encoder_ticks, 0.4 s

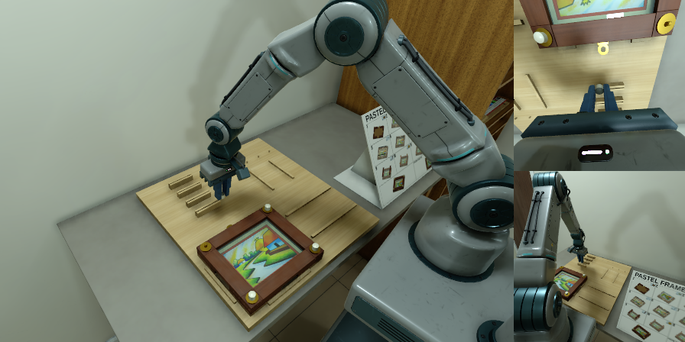R joints -24 44 -8 100 7 31 20, 583 159 105, 9 -1 -100, 14 99 0, 15. Torso joints 592. Base. Camera 88 612 731, 49 -60 -63, -75 -66 4
1779,2553,1957,3186,2123,2404,2281,15,592,0,0,2048

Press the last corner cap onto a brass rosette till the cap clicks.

1640,2534,1938,3207,2127,2410,2401,0,592,0,0,2048
